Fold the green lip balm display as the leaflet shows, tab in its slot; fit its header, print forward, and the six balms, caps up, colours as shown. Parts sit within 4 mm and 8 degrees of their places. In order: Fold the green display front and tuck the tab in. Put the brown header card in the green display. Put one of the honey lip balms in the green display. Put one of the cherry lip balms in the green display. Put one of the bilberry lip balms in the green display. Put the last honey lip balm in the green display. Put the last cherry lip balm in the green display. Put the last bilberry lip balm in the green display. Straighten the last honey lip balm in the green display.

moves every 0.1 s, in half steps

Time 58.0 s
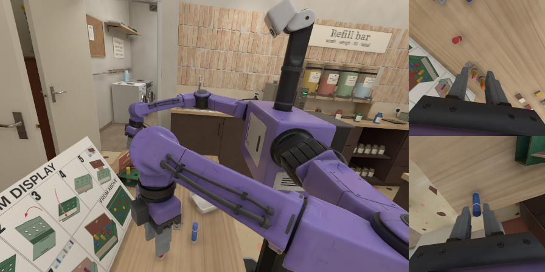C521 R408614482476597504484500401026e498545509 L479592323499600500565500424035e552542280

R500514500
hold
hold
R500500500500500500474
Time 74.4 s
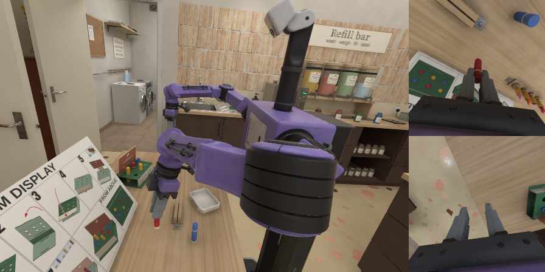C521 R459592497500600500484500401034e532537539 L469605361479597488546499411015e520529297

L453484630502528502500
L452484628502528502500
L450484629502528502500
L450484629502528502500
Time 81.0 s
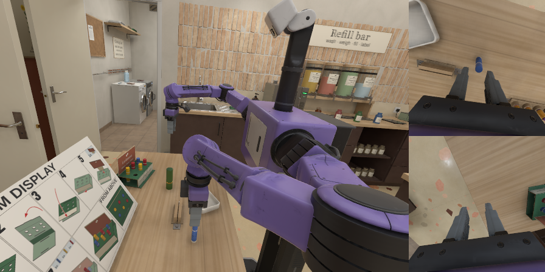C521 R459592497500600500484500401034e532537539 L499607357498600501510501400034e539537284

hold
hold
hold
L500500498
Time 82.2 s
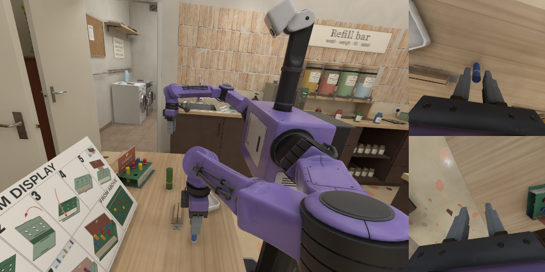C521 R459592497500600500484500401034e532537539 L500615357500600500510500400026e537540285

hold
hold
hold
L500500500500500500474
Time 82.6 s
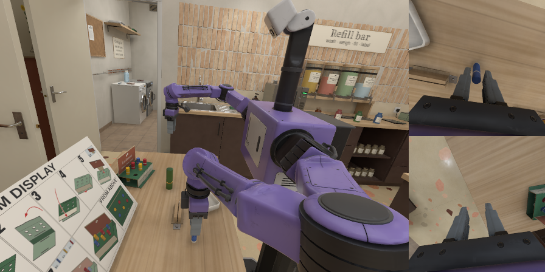C521 R459592497500600500484500401034e532537539 L500616357499600500510500401026e537540284

hold
hold
hold
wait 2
L498458500
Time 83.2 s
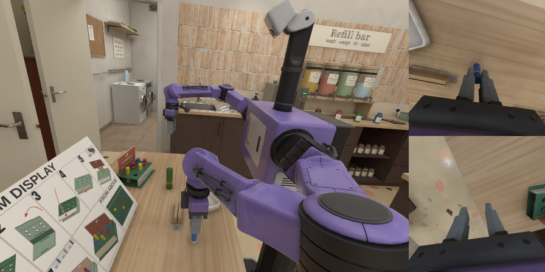C521 R459592497500600500484500401034e532537539 L500616357499600500510500401015e537540284

L495420505
L478408523
L459426545
L432456570500498498500
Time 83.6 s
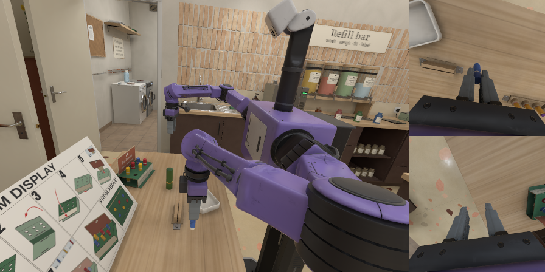C521 R459592497500600500484500401034e532537539 L497603360499600500510500401015e535534287

L412478589
L401492600502498500500
L399496604502498502500
L401496604
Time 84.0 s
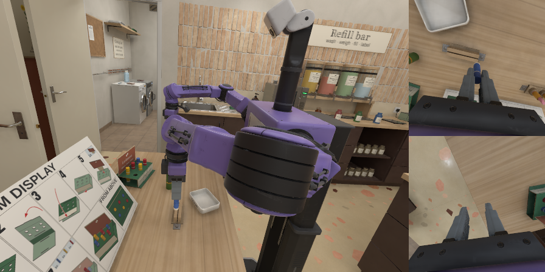C521 R459592497500600500484500401034e532537539 L481600375501600499511499401015e516527302

R502498500 L401498602502498502500
L399498602502498502500
L397498603502496502500
L397498605
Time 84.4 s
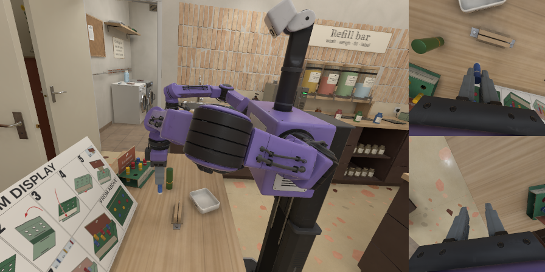C521 R459592497500600500484500401034e532537539 L464599393501600499513499401015e503526321

L397498605
L399498602500498504500
L399498602
L399498600500498504500
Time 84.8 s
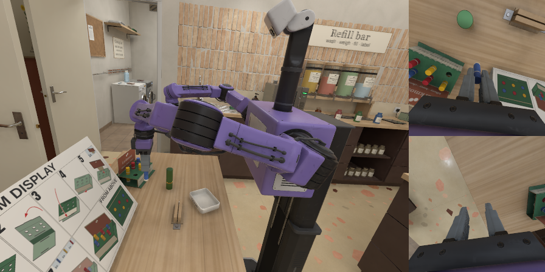C521 R459592497500600500484500401034e532537539 L447599410501600499514499401015e495530343

L402500596
L428514573
L455524545
L478524519500498502500
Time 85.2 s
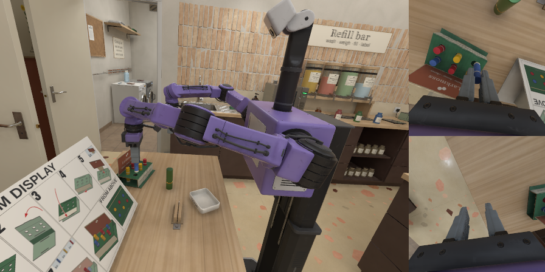C521 R459592497500600500484500401034e532537539 L434601424500600500515500401015e494538366

hold
hold
hold
hold
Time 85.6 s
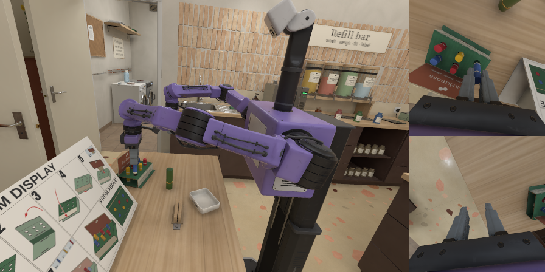C521 R459592497500600500484500401034e532537539 L433602424500600500515500401015e495539368

L500508502
L502514502
L502522500
L500528500
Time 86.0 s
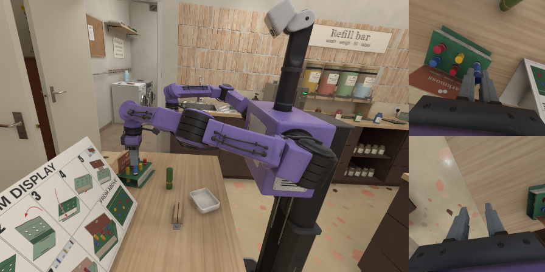C521 R459592497500600500484500401034e532537539 L433604425500600500515500401015e494540368

L500540498
L500548500
L500548500
L500542500
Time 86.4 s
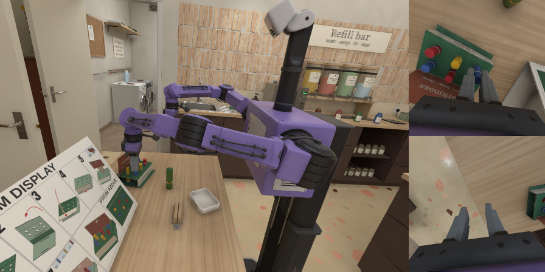C521 R459592497500600500484500401034e532537539 L433612425500600500515500401015e494544369

L500528500
hold
hold
hold
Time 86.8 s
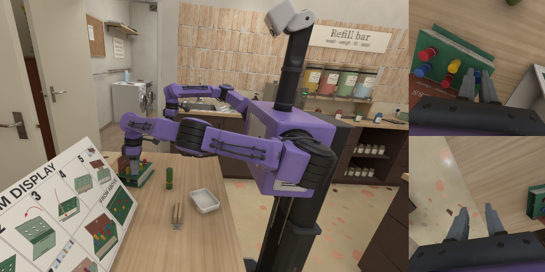C521 R459592497500600500484500401034e532537539 L433615425500600500515500401015e494546369

hold
L500502500500500500513
hold
hold
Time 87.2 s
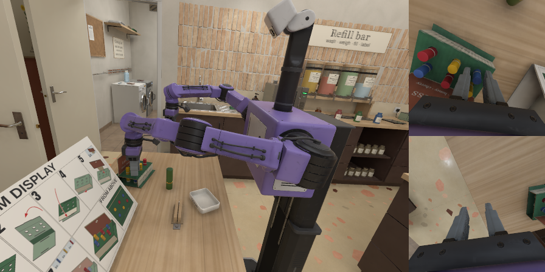C521 R459592497500600500484500401034e532537539 L433615425500600500515500401028e494546369

hold
L502492498500500500509
L507460495
L517426488500500500533
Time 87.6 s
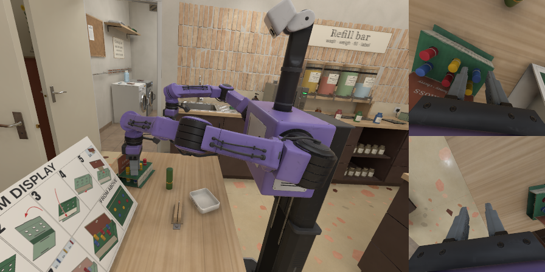C521 R459592497500600500484500401034e532537539 L433612424500600500515500401051e494545368

L543408471
L571412453500500500514
L592418441
L598424438
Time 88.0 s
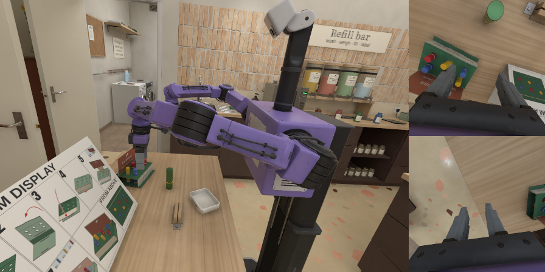C521 R459592497500600500484500401034e532537539 L445597417498600500515500401080e494532353

L588432445
L571446455
L545466473
L522484485
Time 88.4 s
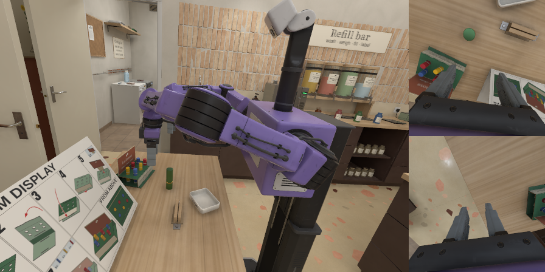C521 R459592497500600500484500401034e532537539 L456589410499600500515500401080e498523338

hold
hold
hold
hold
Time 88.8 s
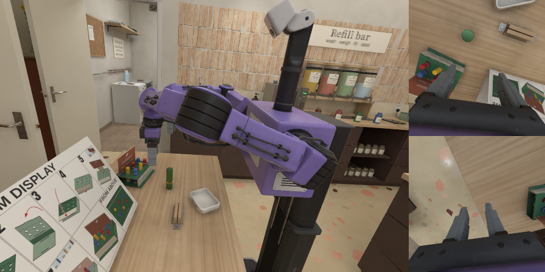C521 R459592497500600500484500401034e532537539 L456588410499600500515500401080e498523338

L476510533500512504484
L449520564501522508469
L430528591499530512500
L423532600500532514485
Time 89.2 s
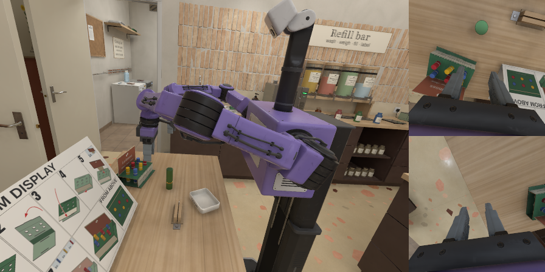C521 R459592497500600500484500401034e532537539 L448592420495600500503500400036e496526347

L423532600500532516500
L428534593502530516495
L442542573502524514500
L460552551501518510500
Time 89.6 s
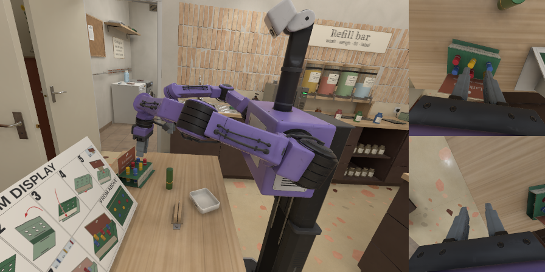C521 R459592497500600500484500401034e532537539 L437598435488599501487500401029e495534367

L477554529
L487548514
L494530503
hold
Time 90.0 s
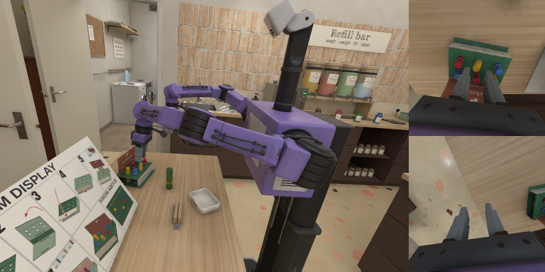C521 R459592497500600500484500401034e532537539 L435605437487599502484500401029e496540372

L500504498
L502502500500500502500
hold
L500500500
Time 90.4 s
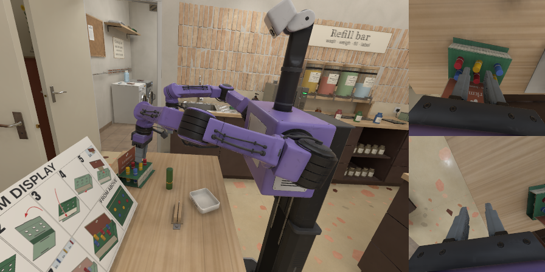C521 R459592497500600500484500401034e532537539 L435606437486599502484500401029e495540372

hold
hold
hold
L500500498
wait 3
L500520500
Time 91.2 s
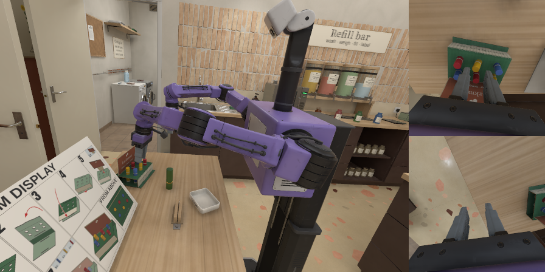C521 R459592497500600500484500401034e532537539 L435606437486599502484500401029e495540372

L498538502
L498550502
L498544500500500500495
L500530498
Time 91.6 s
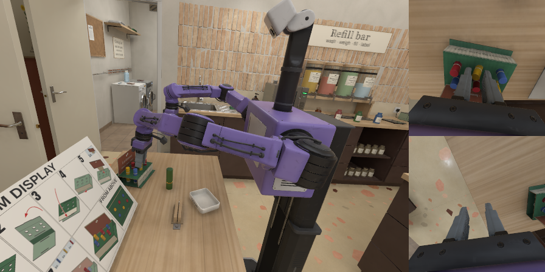C521 R459592497500600500484500401034e532537539 L434613437486599502484499401024e495544373

L499514494502500500493
hold
L499504494
L500504496500500500500
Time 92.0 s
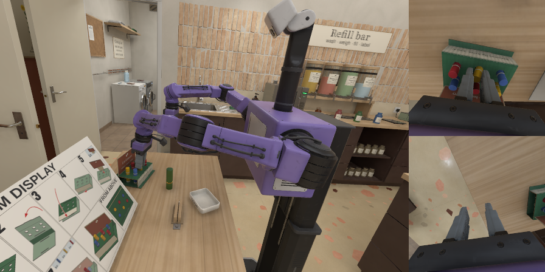C521 R459592497500600500484500401034e532537539 L434614437486599503484500401018e495545372

hold
hold
L500502496500500500491
L500502496500500500491
L500504498500500500491
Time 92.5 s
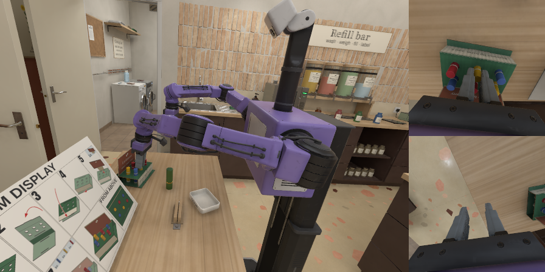C521 R459592497500600500484500401034e532537539 L434614436486599503484500401015e495544371

L500504500500500500493
L500504500498500498493
L500506498498500498493
L500508498
